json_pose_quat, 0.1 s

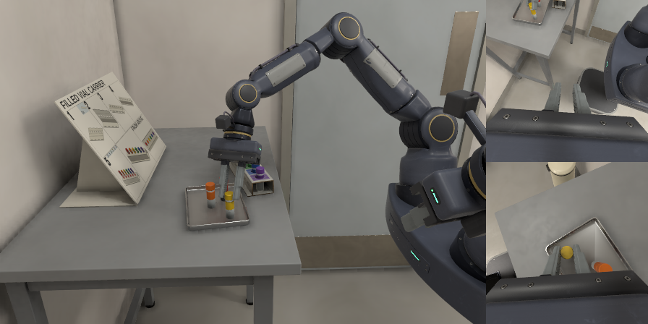R 584 -11 64, 16 46 -87, 95 -32 0, 21. L 324 318 186, 17 -65 -74, -97 -26 0, 20. Base. Camera 562 744 448, -1 -93 -38, -100 2 -2
{"right": {"position": [0.584, -0.011, 0.064], "rotation": [0.148, -0.786, -0.564, -0.206], "gripper": 0.021}, "left": {"position": [0.324, 0.318, 0.186], "rotation": [0.220, 0.740, -0.569, 0.283], "gripper": 0.020}, "base": [0.000, 0.000, 0.000]}

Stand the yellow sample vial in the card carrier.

{"right": {"position": [0.585, -0.011, 0.086], "rotation": [0.148, -0.786, -0.564, -0.205], "gripper": 0.011}, "left": {"rotation": [0.219, 0.740, -0.570, 0.283]}}
